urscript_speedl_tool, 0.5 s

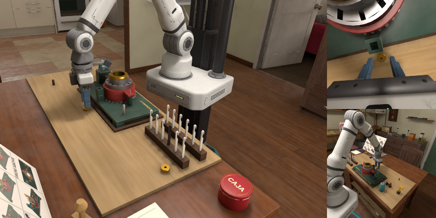R -260 478 870, 0 100 -1, 43 0 -91, 42. Camera 527, 3 49 87, 100 -5 0

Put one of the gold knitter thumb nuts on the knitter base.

speedl(in_tool([0.000, -0.001, 0.036, 0.00, 0.00, 0.00]), a=5)
rq_move(251)
